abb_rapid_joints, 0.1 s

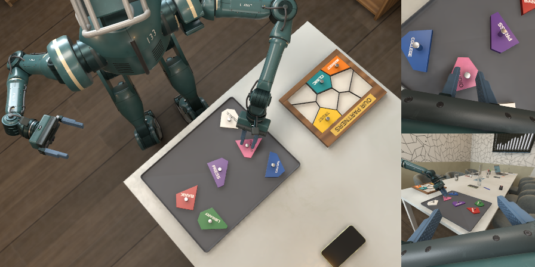R joints -52 30 69 137 -41 62 -78, 263 -321 1025, 68 73 -7, 71 -64 28, 110. L joints 82 62 -102 107 -99 40 -1, 495 210 800, 36 -41 -84, -75 -67 0, 32. Torso joints 319. Base. Camera 829 -30 2271, -29 7 -95, 46 88 -8
T_ROB_R: MoveAbsJ [-52.4,30.3,68.7,137.2,-40.5,62.5,-78.0], vmax, fine, tool0;
T_ROB_R: g_MoveTo 110.0;
T_ROB_L: MoveAbsJ [81.8,61.6,-102.1,107.3,-99.2,39.7,-1.0], vmax, fine, tool0;
T_ROB_L: g_MoveTo 31.8;
Set_torso [319.1];
Set_base [0.0,0.0,0.0];

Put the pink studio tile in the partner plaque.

T_ROB_R: MoveAbsJ [-52.4,30.5,69.1,137.3,-40.4,62.4,-77.7], vmax, fine, tool0;
T_ROB_L: MoveAbsJ [82.5,60.1,-105.6,106.2,-100.9,37.2,0.5], vmax, fine, tool0;
T_ROB_L: g_MoveTo 21.8;
Set_torso [317.2];
Set_base [-0.1,0.1,0.0];
